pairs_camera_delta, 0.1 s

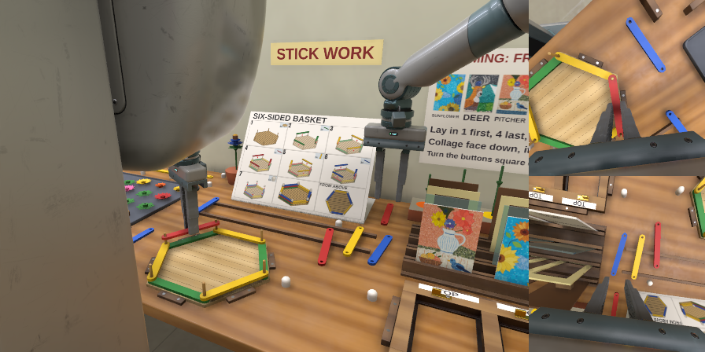R 297 44 840, 1 95 32, -90 -13 42, 36. L -179 125 861, 1 95 32, -54 -27 80, 17. Base. Camera 440, -1 -95 -32

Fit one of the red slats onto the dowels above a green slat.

R: position x=+0 y=+0 z=+0 | L: position x=+0 y=+7 z=+3 rotation rx=+0.1 ry=+0.0 rz=+0.0 grip=-17 | base forward=+0 left=+0 turn_left=+0.0
